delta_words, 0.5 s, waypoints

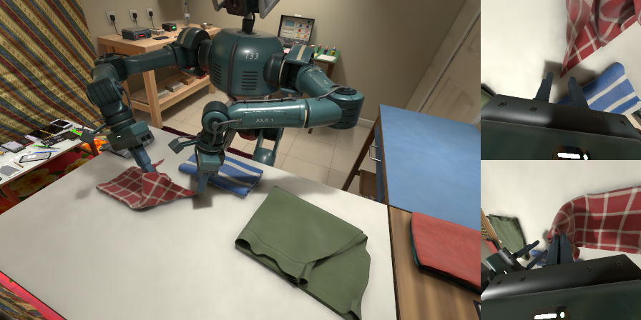R -216 412 455, 42 86 -29, -80 50 32, 2. L -81 456 458, -20 98 -5, -25 -1 97, 31. Base. Camera 1275, 4 62 78, 100 -7 0

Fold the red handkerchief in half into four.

R down 1 tipaway 0 open 2 L left 2 down 6 tipnear 1 ccw 1 tipleft 5 B500500500
